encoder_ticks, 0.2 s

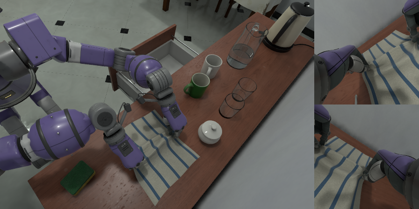R joints 132 -15 -94 63 -123 81 -94, 595 203 885, 8 3 -100, 99 -6 8, 0, tips 15 35 125, 18 49 125, 6 45 63, -10 43 55. L joints 79 56 -18 95 58 -79 12, 605 374 882, 7 -4 -100, -100 6 -7, 0, tips 16 -48 124, 16 -64 125, 6 -44 66, -10 -41 58. Torso joints 281. Camera 728 101 1545, -32 41 -85, 70 71 8
3548,1883,975,2770,645,2964,979,0,15,35,125,18,49,125,6,45,63,-10,43,55,2944,2691,1842,3127,2711,1149,2188,0,16,-48,124,16,-64,125,6,-44,66,-10,-41,58,281

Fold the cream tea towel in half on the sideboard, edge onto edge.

3584,1890,976,2786,626,2968,988,0,16,49,120,19,36,120,6,45,63,-10,43,56,2971,2687,1852,3139,2701,1154,2199,0,17,-58,120,17,-52,122,6,-44,64,-10,-41,57,281
